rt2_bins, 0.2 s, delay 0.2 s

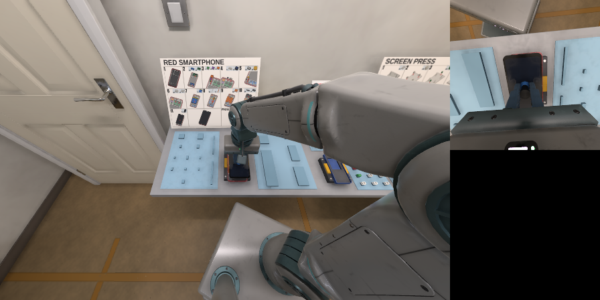R 278 263 66, 0 0 -100, -43 90 -1, 19. Base. Head 26 55. Camera -12 182 552, 52 25 -82, 44 -90 0

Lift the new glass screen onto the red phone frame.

0 128 128 128 128 128 128 255 128 128 128 128 128
